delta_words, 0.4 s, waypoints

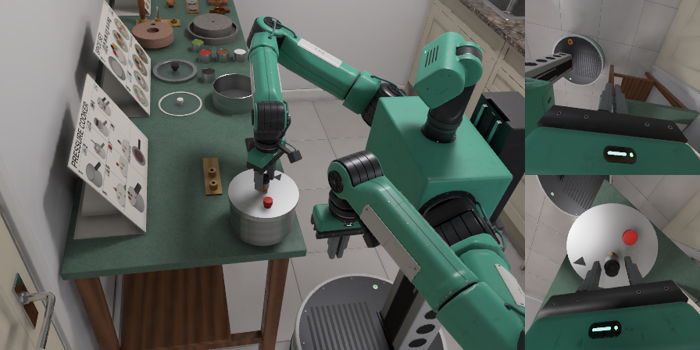R 56 850 905, 1 100 1, -57 1 -82, 45. L 190 731 581, 1 100 0, -98 1 -18, 5. Camera 1874, 4 68 74, 100 -6 0

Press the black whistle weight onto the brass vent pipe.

R up 13 away 1 tipaway 0 L right 0 open 3
